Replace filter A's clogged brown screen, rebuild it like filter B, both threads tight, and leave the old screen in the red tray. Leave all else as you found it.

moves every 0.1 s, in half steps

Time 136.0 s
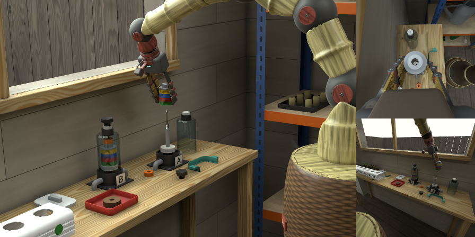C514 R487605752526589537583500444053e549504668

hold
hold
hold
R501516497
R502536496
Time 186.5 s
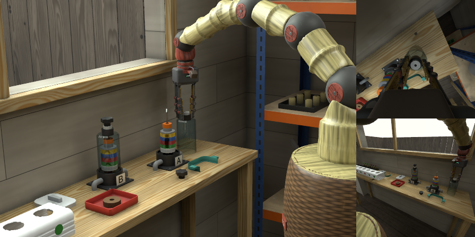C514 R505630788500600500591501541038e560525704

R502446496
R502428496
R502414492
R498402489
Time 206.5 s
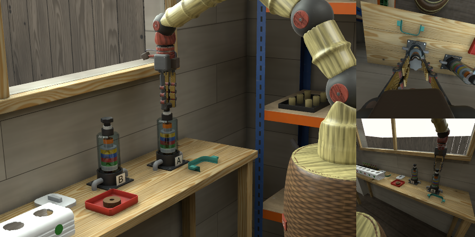C514 R487611752500600499452499412036e556503681

hold
hold
hold
R503496498500500500500
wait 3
R502496496500500500513
hold
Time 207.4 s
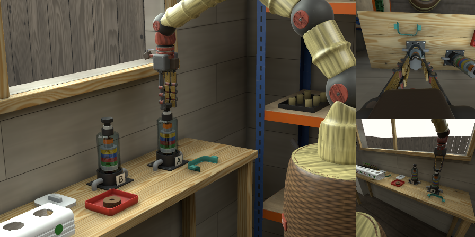C514 R487611752500600499447500415036e556502681

hold
hold
hold
hold
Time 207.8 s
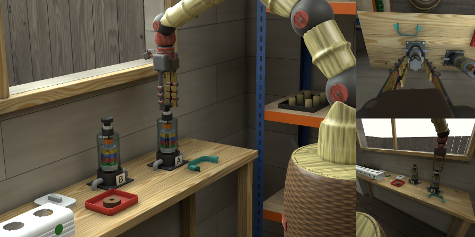C514 R487611752500600499447500415049e556502681

R502496499
hold
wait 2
R502496499503482501500
R502496499503438501500
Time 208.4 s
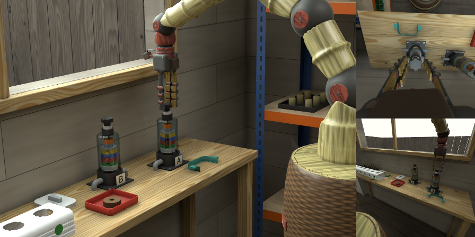C514 R487611752500600500450500413049e556502681

R501496497500398500500
R501496497499378498500
R502496499500374500500
R502496499502374499500
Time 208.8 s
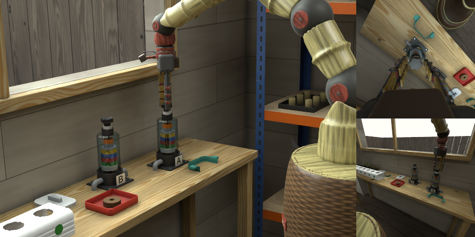C514 R487611752500600500525500403049e556503681

R503496498502376499500
R502496496502374499500
R502496496500374500500
R503496498499374498500
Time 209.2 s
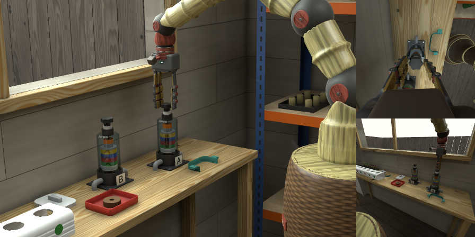C514 R487611752500600500590500457049e556502681

R503496498499376498500
R503496498502376499500
R502496496502374499500
R502494496502374499500
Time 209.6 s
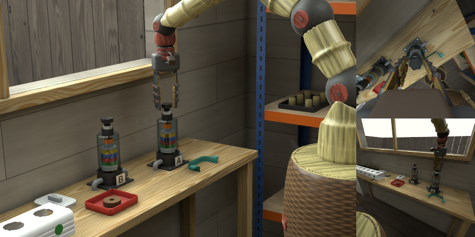C514 R487611752500600500591500541049e556502681

R501496497499374498500
R502496499499374498500
R502498499500374500500
R502496499500376500500
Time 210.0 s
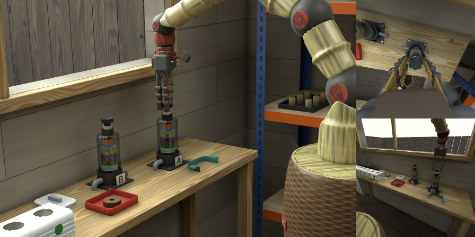C514 R487611752500600500526500596049e556503681

R503496498502376499500
R502496496502374499500
R502496496500374500500
R503496498500374500500
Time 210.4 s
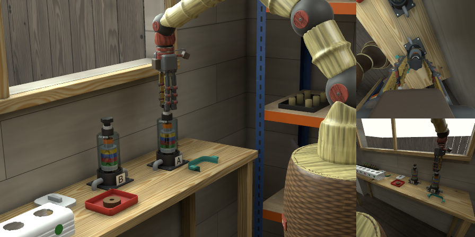C514 R487611752500600500443500582049e556502681

R502496499500376500500
R502496499502376499500
R502494496502392499500
R502494496500436500500
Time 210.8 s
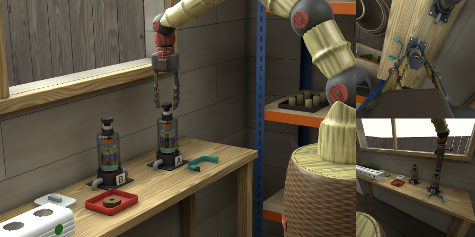C514 R487611752500600500401500513049e556502681

hold
hold
hold
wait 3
R504494495
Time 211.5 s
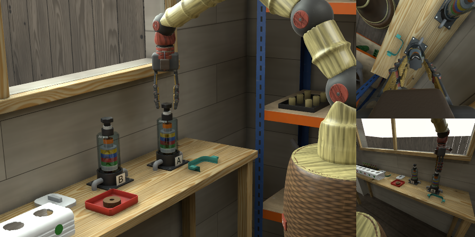C514 R487611752500600500400500504049e556502681

hold
hold
hold
R502498499500500500478
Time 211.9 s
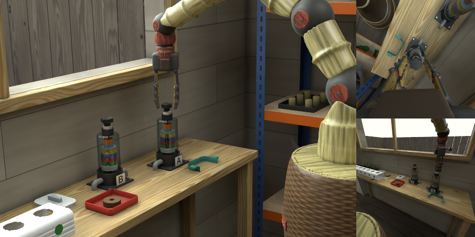C514 R487610752500600500400500504049e556502681

hold
hold
hold
hold
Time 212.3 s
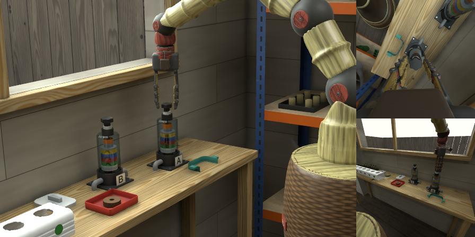C514 R487610752500600500400500504045e556502681

hold
hold
hold
hold
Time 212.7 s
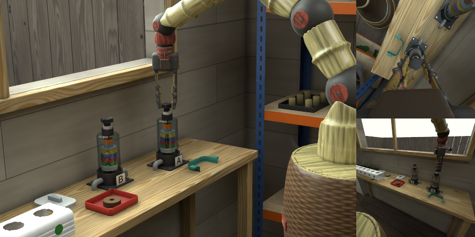C514 R487610752500600500400500504036e556502681

hold
R503496498500502500500
R503496498500538500500
R503496498501586502500
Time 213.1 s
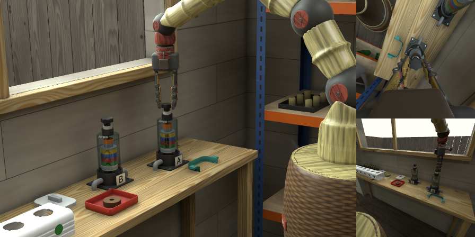C514 R487610752500600500402500520036e556502681

R503496498501618502500
R503496498500624500500
R503496498501626502500
R503496498501626502500
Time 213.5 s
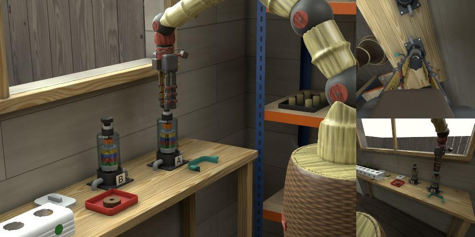C514 R487610752500600500452500588036e556502681

R505496497501626502500
R505496497501624502500
R505496497501626502500
R505496497501626502500
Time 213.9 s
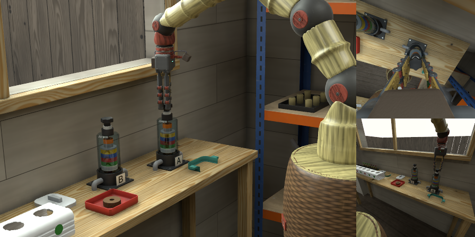C514 R487611752500600500536500593036e556502681

R505496497501626502500
R504496495501626502500
R504496495501626502500
R504496495501626502500
